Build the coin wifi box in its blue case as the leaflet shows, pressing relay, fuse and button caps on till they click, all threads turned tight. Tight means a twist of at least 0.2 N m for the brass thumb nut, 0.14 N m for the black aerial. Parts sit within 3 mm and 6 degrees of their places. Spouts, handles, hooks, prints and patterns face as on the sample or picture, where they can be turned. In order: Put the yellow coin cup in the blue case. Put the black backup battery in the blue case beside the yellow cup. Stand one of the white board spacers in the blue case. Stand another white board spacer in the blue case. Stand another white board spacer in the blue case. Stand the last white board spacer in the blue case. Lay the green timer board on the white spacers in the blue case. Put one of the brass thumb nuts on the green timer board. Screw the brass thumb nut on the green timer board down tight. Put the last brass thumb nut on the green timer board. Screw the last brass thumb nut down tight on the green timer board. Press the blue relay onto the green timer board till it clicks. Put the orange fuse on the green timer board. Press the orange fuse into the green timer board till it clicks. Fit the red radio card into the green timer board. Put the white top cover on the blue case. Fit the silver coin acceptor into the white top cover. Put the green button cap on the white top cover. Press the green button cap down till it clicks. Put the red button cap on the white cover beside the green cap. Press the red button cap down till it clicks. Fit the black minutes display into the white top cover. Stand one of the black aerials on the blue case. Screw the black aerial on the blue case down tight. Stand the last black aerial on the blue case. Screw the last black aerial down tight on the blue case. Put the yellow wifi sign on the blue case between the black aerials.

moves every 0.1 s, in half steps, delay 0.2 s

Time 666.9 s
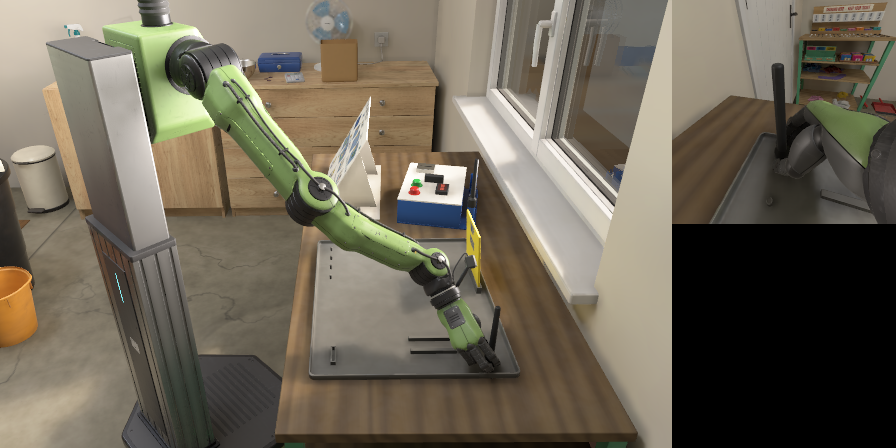C530 R578702459556583498498499400020t515528625i524563625m506564625r490540566e488626493

R500492500t502518496i499495498m500493498r500500497e500492500
R500478500t501514496i499497498m500495498e500478500
R500462500t501514496i499494498m500494498r500500497e500464500
R500448500t501514496m500493497r500500497e499456495
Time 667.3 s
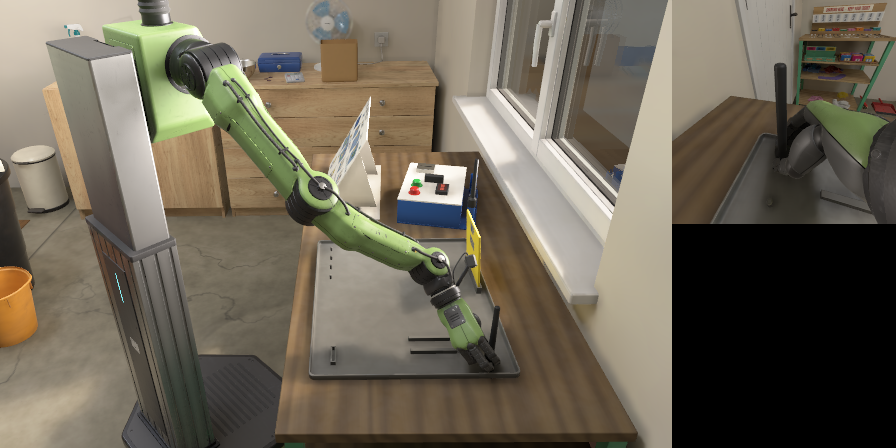C530 R578701459556583498498499400018t515529624i524561625m506564625r490541564e488626492

R497440501e494452490
R497444501r500500497e496452491
R498448499r500501497e499454497
R500452500e500454500
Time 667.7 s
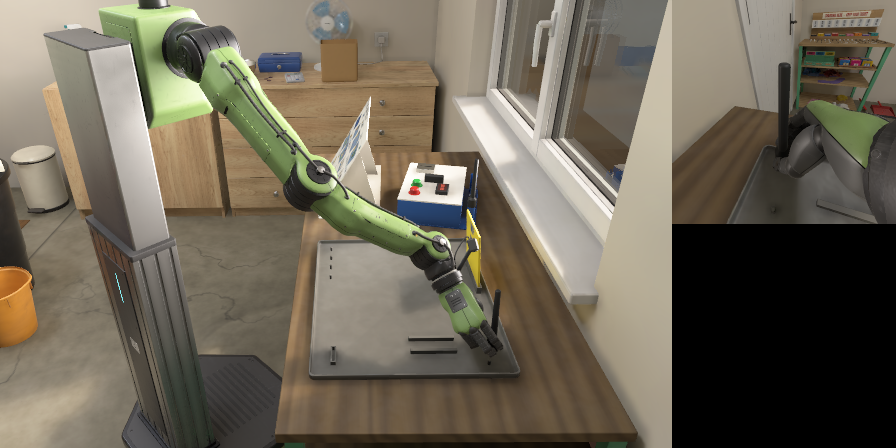C530 R578690459556583497498498400018t515530624i524562625m507564625r490541561e488617492

R500452500r500501498e500454500
R498452499e500454500
R497452501r500501498e498454499
R497454501e500454500
